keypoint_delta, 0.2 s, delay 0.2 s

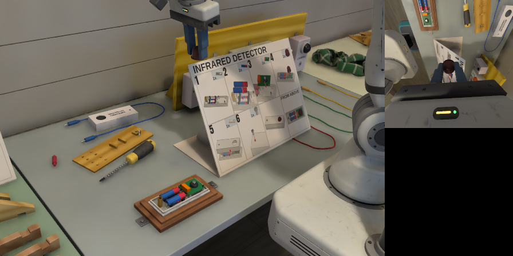R 31 308 864, 15 98 15, -69 -1 73, 27. Base. Camera 631, 3 51 86, 100 -6 0

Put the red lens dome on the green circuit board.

R508568408495500511494501494 B500500500
